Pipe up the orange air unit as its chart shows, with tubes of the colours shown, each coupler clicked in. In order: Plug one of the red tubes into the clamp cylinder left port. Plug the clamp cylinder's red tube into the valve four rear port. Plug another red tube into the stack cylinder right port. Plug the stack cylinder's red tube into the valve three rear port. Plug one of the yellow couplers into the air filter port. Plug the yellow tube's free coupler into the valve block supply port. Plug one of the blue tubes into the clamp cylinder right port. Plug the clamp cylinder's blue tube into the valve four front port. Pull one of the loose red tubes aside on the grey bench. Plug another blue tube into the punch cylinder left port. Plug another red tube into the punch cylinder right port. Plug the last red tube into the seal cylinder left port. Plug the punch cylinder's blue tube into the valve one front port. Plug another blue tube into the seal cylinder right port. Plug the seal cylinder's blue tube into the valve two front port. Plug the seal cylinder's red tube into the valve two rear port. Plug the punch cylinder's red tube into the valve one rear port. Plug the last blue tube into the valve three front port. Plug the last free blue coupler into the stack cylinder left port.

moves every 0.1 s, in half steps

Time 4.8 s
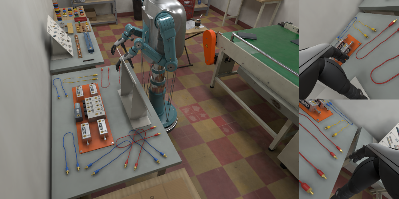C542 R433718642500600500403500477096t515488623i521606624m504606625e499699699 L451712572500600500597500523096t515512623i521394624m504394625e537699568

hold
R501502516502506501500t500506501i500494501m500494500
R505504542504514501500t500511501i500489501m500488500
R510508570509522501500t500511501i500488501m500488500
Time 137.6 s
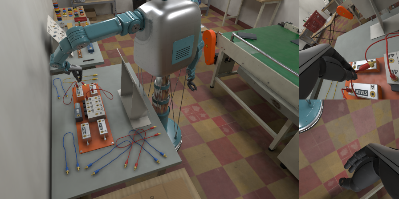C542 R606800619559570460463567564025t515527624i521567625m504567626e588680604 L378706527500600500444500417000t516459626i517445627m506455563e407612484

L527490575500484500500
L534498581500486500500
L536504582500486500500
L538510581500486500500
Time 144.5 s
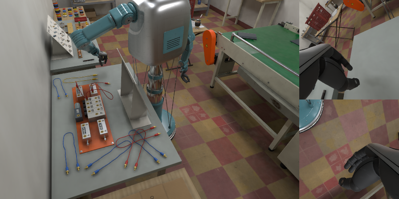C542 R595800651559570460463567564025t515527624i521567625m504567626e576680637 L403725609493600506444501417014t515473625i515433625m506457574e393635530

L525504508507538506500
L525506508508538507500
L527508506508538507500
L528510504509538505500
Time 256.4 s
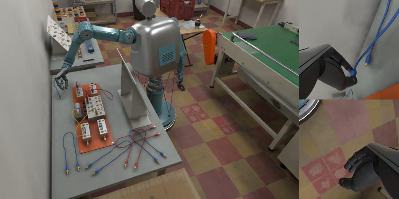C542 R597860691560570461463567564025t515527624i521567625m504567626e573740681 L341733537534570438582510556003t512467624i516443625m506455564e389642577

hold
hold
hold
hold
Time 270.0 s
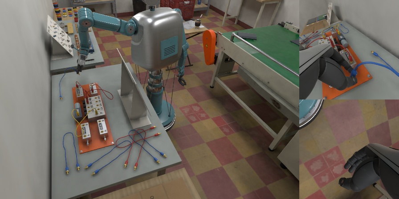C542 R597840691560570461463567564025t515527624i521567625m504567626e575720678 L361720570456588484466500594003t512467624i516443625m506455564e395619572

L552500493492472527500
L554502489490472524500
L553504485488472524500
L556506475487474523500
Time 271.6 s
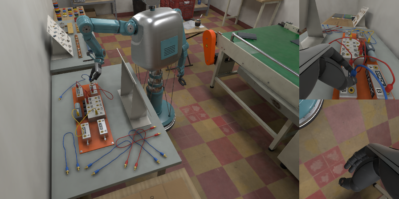C542 R597840691560570461463567564025t515527624i521567625m504567626e575720678 L389725551442569456439499579003t512467624i516443625m506455563e392629569

hold
hold
L497512503503500505500t502491498i501507498
L495524509506500508500i501508498
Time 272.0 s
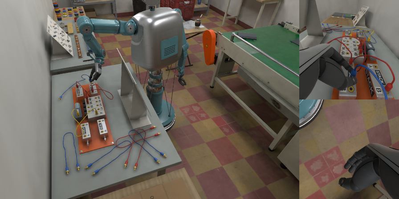C542 R597840691560570461463567564025t515527624i521567625m504567626e575720678 L388726551441568457438497579003t512467624i516443625m506455563e392630569

L495526511506500508500
L497522510506500508500i501509497
L498512506
hold
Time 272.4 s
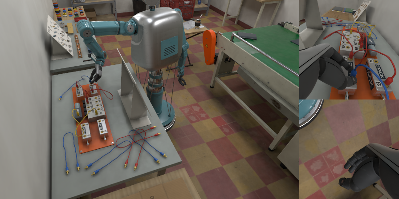C542 R597840691560570461463567564025t515527624i521567625m504567626e575720678 L387730553438567459439491579003t512467624i516443625m506455563e392635567

hold
hold
hold
hold
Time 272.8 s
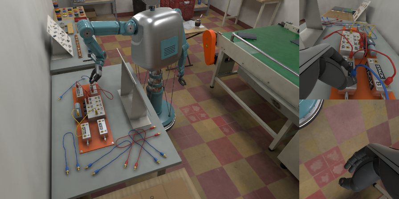C542 R597840691560570461463567564025t515527624i521567625m504567626e575720678 L387730553438567459439491579003t512467624i516443625m506455563e392635567

L500502500
L500502500498500499500
L500502500
L500504500
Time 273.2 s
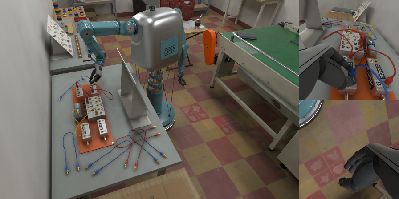C542 R597840691560570461463567564025t515527624i521567625m504567626e575720678 L387730553438567458439492579003t512467624i516443625m506455563e392636566

L500506500
L500508500
L500508500
L500508500
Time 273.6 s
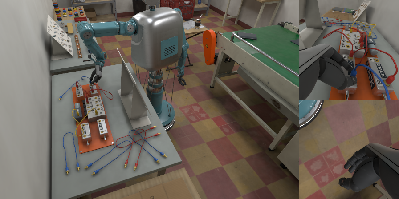C542 R597840691560570461463567564025t515527624i521567625m504567626e575720678 L387732553438567458439492579003t512467624i516443625m506455563e392638566

L500508500
L498508499
L498508499t502490497
L499508502t502488496i502511496
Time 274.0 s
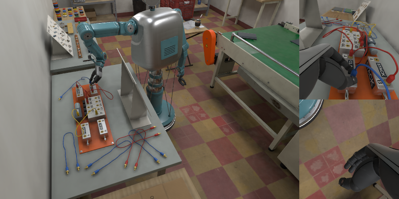C542 R597840691560570461463567564025t515527624i521567625m504567626e575720678 L387733553438567458439492579002t513467624i516443625m506455563e392639565

L499508502t502485495i502513495
Lt502484494i502515494
Lt502482494i502517493
Lt503480493i503519492
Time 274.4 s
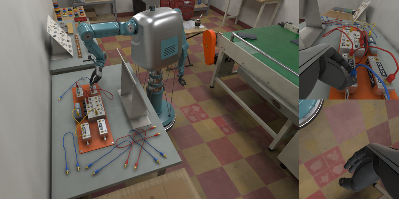C542 R597840691560570461463567564025t515527624i521567625m504567626e575720678 L387733553438567458439493579002t512466624i516444625m506455563e392640565

hold
L500506500t505471488i505527486
L500508500t506466483i505533481
L500510500t506464482i505534480
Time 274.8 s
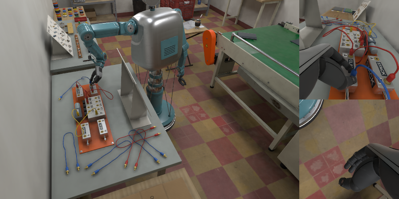C542 R597840691560570461463567564025t515527624i521567625m504567626e575720678 L387734553438566458439492579001t512465623i517444625m506455563e392640565

L500514500i506534480
L500516500t507465482
L501516498
L501516498
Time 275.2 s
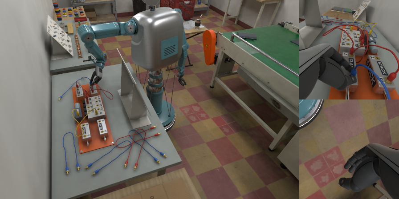C542 R597841691560570461463567564025t515527624i521567625m504567626e575720678 L387735553438566458439492579001t512465623i517444625m506455563e392642564

L498512499
hold
L497510501
L499510502
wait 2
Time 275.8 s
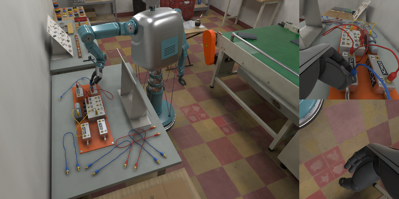C542 R597841691560570461463567564025t515527624i521567625m504567626e575720678 L387735553438566458439493579000t512465623i517444625m506455563e392642564

L500504500
L501502498
L501498498
L501496498t506473489i505527487
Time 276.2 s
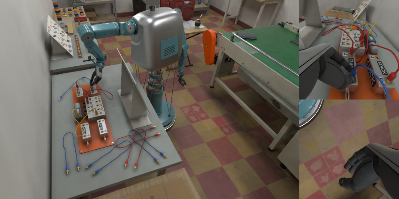C542 R597840691560570461463567564025t515527624i521567625m504567626e575720678 L387735553438567459439492579000t511465623i517444625m506455563e392641564

Lt502490497i501510496
L502500501t501500500i501500500
Lt501501500i501499500
Lt501501500i501499500
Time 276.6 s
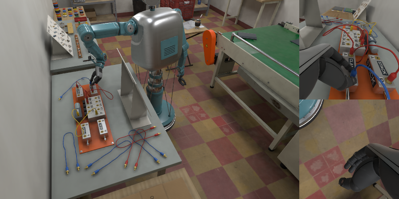C542 R597840691560570461463567564025t515527624i521567625m504567626e575720678 L387735553438567458439492579004t511467624i517442626m506455563e392641564

L500500500t501501499i500498499
Lt501505500i499494500m500500502
L507490504t503507500i499491499m500499504
L515478511t503505501i499494500m500501505
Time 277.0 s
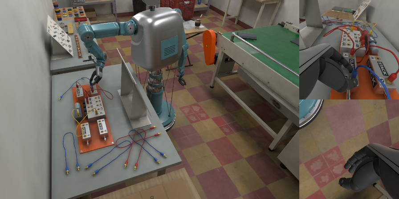C542 R597840691560570461463567564025t515527624i521567625m504567626e575720678 L388733554438567459439492579013t513473624i516435625m506454566e392641565

L528464519t502502501i499497500m500502507
L533452523500498500500
L519448519501492496500m500501504
L498448514504482495500m500500502
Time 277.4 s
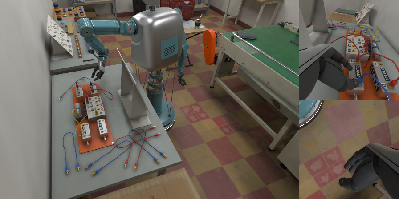C542 R597840691560570461463567564025t515527624i521567625m504567626e575720678 L393723557441568457436493576014t514474624i515433625m506457572e392633567

L475440521507472492500m500500502
L461432530507466490500t501500500
L461442530510464488500
L467460525512462489500
